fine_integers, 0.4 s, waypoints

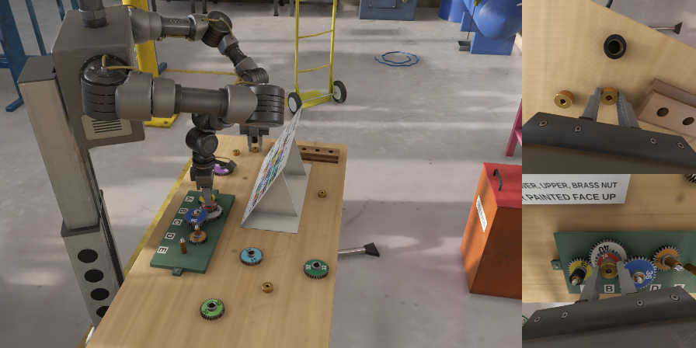R 286 -115 80, 0 0 -100, -20 -98 0, 28. L 516 248 14, 0 -1 -100, 95 -30 0, 28. Base. Camera 204 -1325 988, 17 81 -56, 97 -22 -2
28591,-11511,8017,-31234,3165,-9,2824,51585,24850,1435,25290,18592,-100,2810,0,0,0

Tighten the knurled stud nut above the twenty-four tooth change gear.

28732,-11557,7902,-26677,16554,-9,35,51623,24812,1427,25296,18595,-103,0,5,0,-4
